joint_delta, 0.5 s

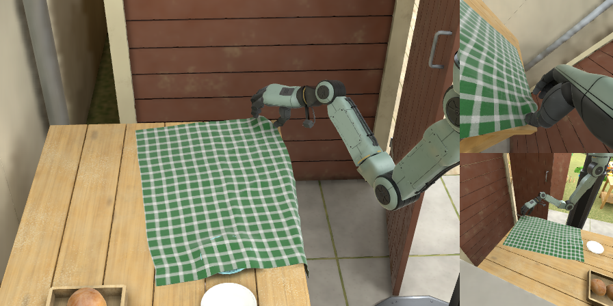R joints 63 19 99 27 -63 -43, 474 -546 48, 24 -37 -89, 86 -34 38, 51, tips 18 18 149, 27 89 150, 5 88 150, -17 89 145. Torso joints 480. Camera 654 1113 1225, -3 -78 -62, -100 4 0

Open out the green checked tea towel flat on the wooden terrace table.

R456521528470422563494t501505499i500500500
